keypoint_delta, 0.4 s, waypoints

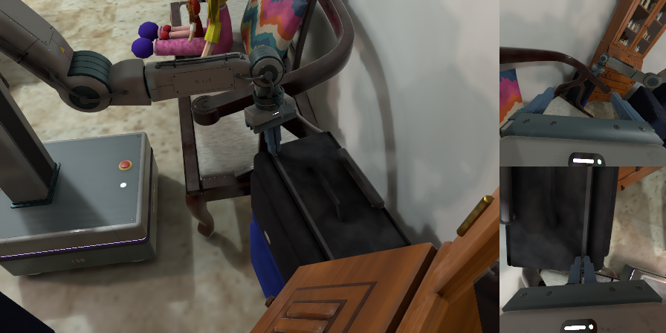R 48 680 621, 11 97 -20, -87 0 -50, 4. L -150 490 1226, 52 15 -84, -79 -30 -54, 110. Camera 1311, -1 77 64, 100 2 0

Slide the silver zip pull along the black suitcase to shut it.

R500500501541500527458500477 L500500500500500500500500500
